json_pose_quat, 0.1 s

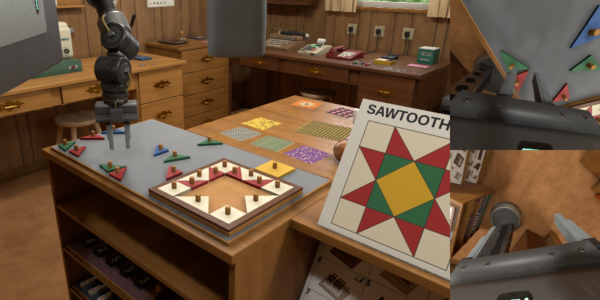R 425 -434 1302, 0 0 -100, 0 -100 0, 110. L 153 475 884, 0 0 -100, 99 17 0, 32. Base. Camera 417 -657 1318, 3 93 -37, 100 -3 0
{"right": {"position": [0.425, -0.434, 1.302], "rotation": [0.000, -1.000, 0.000, 0.000], "gripper": 0.110}, "left": {"position": [0.153, 0.475, 0.884], "rotation": [0.003, -0.646, -0.763, -0.001], "gripper": 0.032}, "base": [0.000, 0.000, 0.000]}

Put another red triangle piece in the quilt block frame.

{"left": {"position": [0.106, 0.509, 0.884], "rotation": [0.001, -0.622, -0.783, 0.001]}}
